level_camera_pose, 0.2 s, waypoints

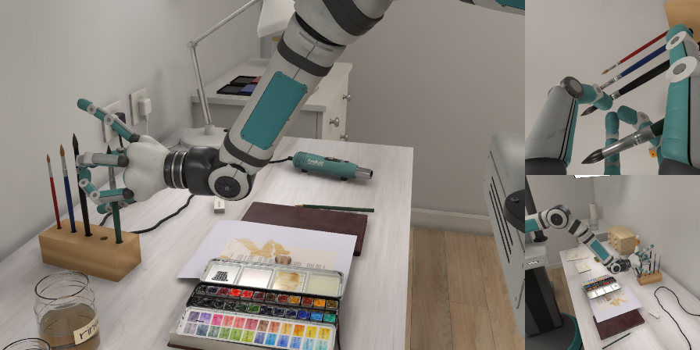R -291 330 831, -98 4 20, -20 3 -98, 11, tips 0 -14 133, 95 -31 143, 8 11 134, -8 11 134, -95 -31 143. Camera 519, 0 38 92, 100 0 0
R427582458402504520480503402011t500500500i500500500m500500500r500500500l500500500

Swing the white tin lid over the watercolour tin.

R439580453403515520480503402039t500486499i517495488m508512499r492512499l483495488
